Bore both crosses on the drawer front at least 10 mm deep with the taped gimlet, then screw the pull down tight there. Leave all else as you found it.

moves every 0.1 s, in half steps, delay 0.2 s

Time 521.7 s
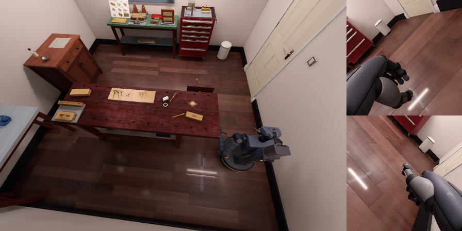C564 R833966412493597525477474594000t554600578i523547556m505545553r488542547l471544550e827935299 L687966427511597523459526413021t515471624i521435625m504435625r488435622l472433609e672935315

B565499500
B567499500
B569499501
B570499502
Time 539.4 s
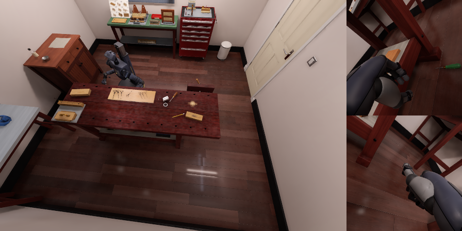C564 R161965646492597475471474408000t554600578i523547556m505545553r488542547l471544550e224935736 L277966557478597486581526553021t515471624i521435625m504435625r488435622l472433609e348935641

hold
hold
hold
hold
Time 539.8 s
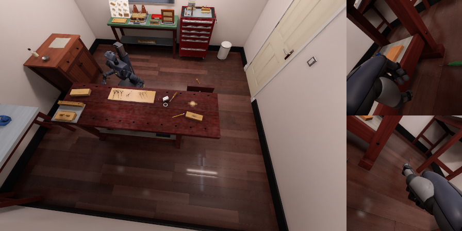C564 R161965641493597475474474407000t554600578i523547556m505545553r488542547l471544550e221935734 L281966556479597486579526555021t515471624i521435625m504435625r488435622l472433609e348935643

R500506500e500506500 L500506500e500506500
R500520500e500520500 L500520500e500520500
R500536500e500534500 L500536500e500534500
R500548500e502542501 L500548500e499540502
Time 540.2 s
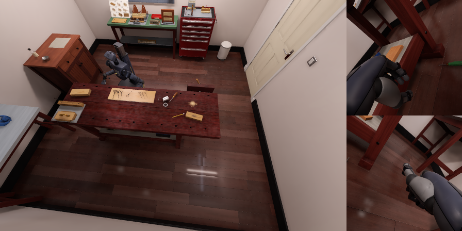C564 R161967641493597475474474407000t554600578i523547556m505545553r488542547l471544550e221935734 L280967556479597485579526555021t515471624i521435625m504435625r488435622l472433609e348935643

R500550500e503542499 L500550500e499542502
R500546500e500542500 L500546500e500540500
R500542500e500542500 L500540500e500540500
R500540500e500542500 L500540500e500540500
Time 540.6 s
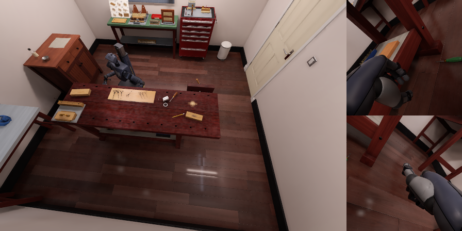C564 R161977641493597475473474407000t554600578i523547556m505545553r488542547l471544550e222943734 L280977556479597486579525555021t515471624i521435625m504435625r488435622l472433609e348944643

R500540500e500540500 L500540500e500540500
R500532500e497540501 L500532500e501540498
R500518500e497532501 L500518500e501534498
hold
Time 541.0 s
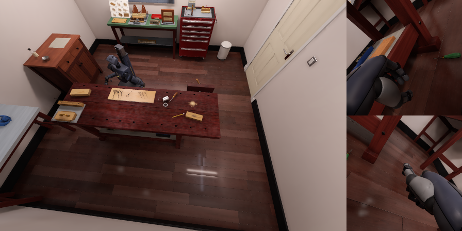C564 R161986641493597475474474407000t554600578i523547556m505545553r488542547l471544550e222952734 L280986556479597486579526555021t515471624i521435625m504435625r488435622l472433609e348952643

hold
R500500500
hold
Lt500501500i500499500m500499500r500499500
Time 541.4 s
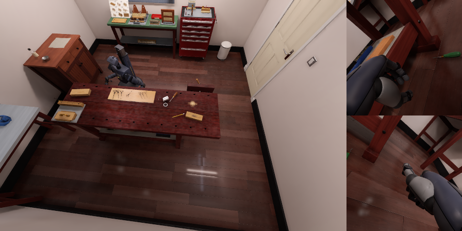C564 R161987641493597475474474407000t554600578i523547556m505545553r488542547l471544550e221956734 L280987556479597485579526555021t515471624i521435625m504435625r488435622l472433609e348957643

L479506505497504498500l500499500
L449516514493510493500
L419526522487516487500t501503500i500498500m500497500r500498500l500497500e471520485
L396534528484520482500t501501500i500499500m500499500r500499500l500499500e474522468
L383536534482522480500t500504500i500496500m500496500r500496500l500496500e462526464
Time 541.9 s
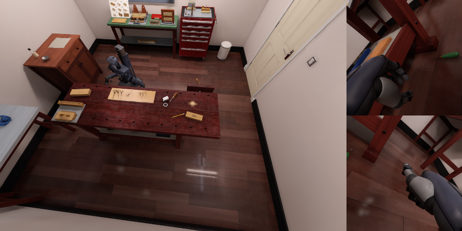C564 R161987641493597475474474407000t554600578i523547556m505545553r488542547l471544550e221956734 L275989557481597484582525552022t514472624i521434625m504434625r488434622l472432609e346958643

L377536535481524482500t500501500i500499500m500499500r500499500l500499500e450528459
L377538535481526482500t500505500i500496500m500496500r500496500l500496500e448526448
L377540535482526480500t500501500i500499500m500499500r500499500l500499500e446524434
L377540535482524480500t500505500i500495500m500495500r500495500l500495500e437522426
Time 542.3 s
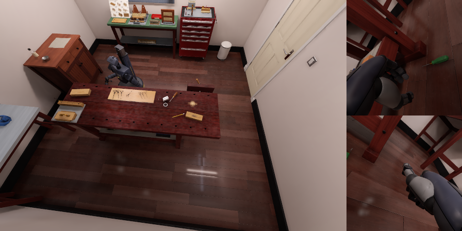C564 R161987641493597475474474407000t554600578i523547556m505545553r488542547l471544550e221956734 L251996563491596473592518535028t515475624i521431625m504431625r488431622l472429609e337964635

L377540535481524482500t500501500i500499500m500499500r500499500l500499500e432516415
L389546528482522483500t500505500i500496500m500496500r500496500l500496500e431508409
L408556515484520484500r500497500e434500412
L437572493490514490500e450494432
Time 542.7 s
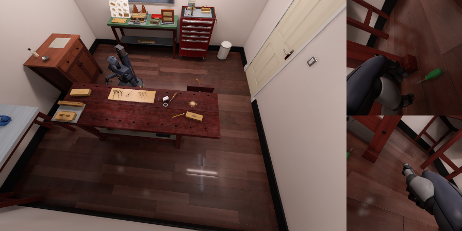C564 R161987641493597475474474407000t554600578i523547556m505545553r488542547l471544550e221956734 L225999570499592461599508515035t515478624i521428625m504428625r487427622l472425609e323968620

L470588470496508495500
L493586464
L501570467
L503542478
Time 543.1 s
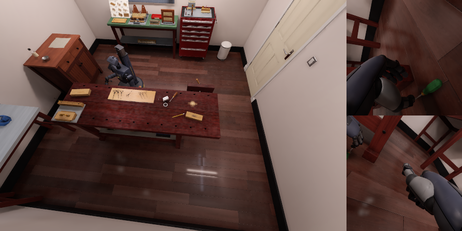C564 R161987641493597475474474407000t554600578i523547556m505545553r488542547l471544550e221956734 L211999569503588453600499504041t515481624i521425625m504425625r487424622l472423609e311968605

L502518489
L501504498
hold
hold
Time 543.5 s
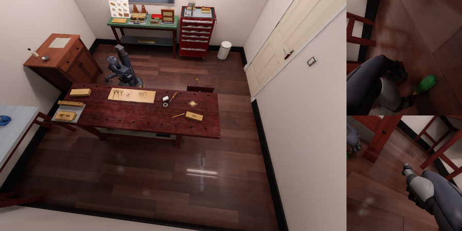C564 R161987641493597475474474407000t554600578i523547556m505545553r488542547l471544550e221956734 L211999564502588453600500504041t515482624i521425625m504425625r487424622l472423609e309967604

L500510493
L498528484500502500500t500499500i500501500m500501500r500501500
L496546473500506500500
L495558468500508500500
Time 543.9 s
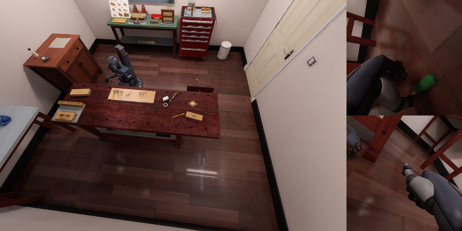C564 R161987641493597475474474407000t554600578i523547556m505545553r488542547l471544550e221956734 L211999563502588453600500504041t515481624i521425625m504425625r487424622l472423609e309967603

L497556469
L498548474
L499536480
L500524486i500501500m500501500r500501500l500501500
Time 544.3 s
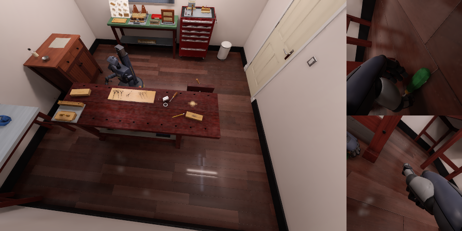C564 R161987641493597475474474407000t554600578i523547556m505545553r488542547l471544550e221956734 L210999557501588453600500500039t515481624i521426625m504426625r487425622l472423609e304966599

L500514493t500491500i500505500m500505500r500505500l500509500
Lm500505500r500505500l501510500
L504504498500500500500t500496500i500505500m500505500r500505500l501505500
Lt500497500i500505500m500505500r500505500l500503500
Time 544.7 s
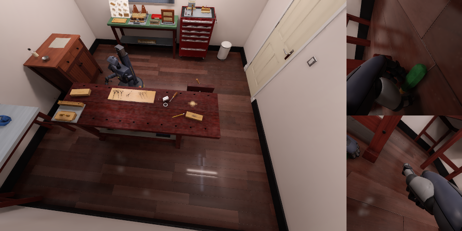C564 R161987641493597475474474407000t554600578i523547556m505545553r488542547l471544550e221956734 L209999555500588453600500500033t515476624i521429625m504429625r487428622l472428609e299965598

Li500506500r500504500l500501500
Lt500496499i500503499m500501499r500503500
L506506499t501490498i500507498m500502499
Lt502484495i500510497m500504498r500503500l500503500
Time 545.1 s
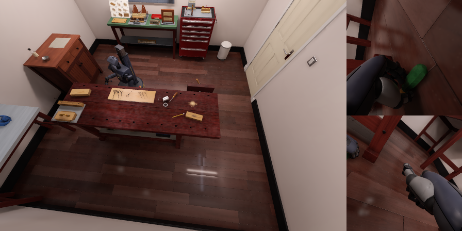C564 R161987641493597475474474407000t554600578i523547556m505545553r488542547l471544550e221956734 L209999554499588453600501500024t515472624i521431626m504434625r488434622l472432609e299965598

Lt501489497i500509498m500504499r500504500l500505500
Lt501490497i500507499m500505499r500504500
hold
Lt500491497m501506498
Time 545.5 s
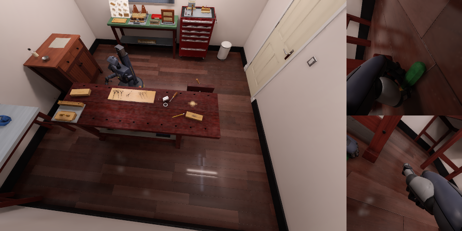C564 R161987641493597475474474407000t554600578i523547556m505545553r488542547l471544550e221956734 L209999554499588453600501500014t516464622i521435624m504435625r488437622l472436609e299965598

Lt500490497i500507498r500502500l500501500
Lm500506498
hold
L503496502l500501500
L504482505
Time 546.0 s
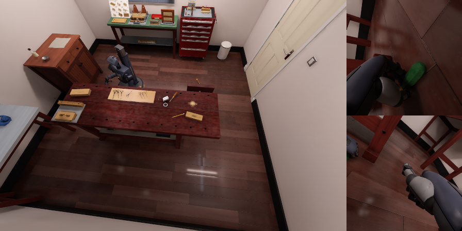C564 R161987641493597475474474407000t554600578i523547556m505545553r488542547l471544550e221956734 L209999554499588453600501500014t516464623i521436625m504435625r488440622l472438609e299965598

L501462513t499492498i500506499
L501446520t499494498i500504499
L500440532t499493498
L500440546t500490497i500505499
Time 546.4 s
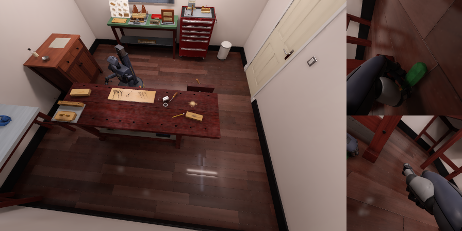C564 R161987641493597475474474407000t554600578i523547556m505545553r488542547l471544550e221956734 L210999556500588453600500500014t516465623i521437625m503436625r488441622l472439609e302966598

L499442558t500488496
L500444560i500506498
L499448558t500487496i499507498m501506498r500501500l500501500
L500452553
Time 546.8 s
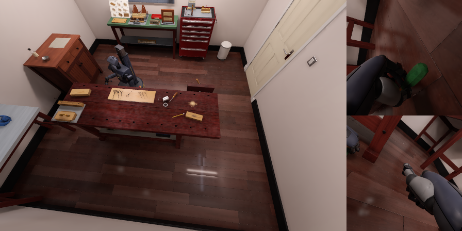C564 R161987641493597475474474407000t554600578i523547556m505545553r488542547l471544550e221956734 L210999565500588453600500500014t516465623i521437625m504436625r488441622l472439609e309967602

L500460546
L500468536
L500480522
L499492509
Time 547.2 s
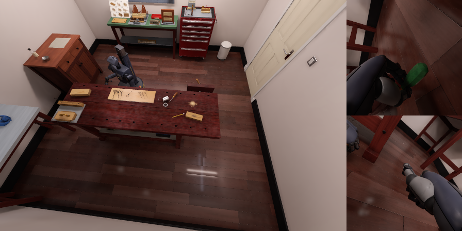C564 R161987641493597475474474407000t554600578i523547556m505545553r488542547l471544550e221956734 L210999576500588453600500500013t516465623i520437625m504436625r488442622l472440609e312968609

hold
hold
hold
Le501500491
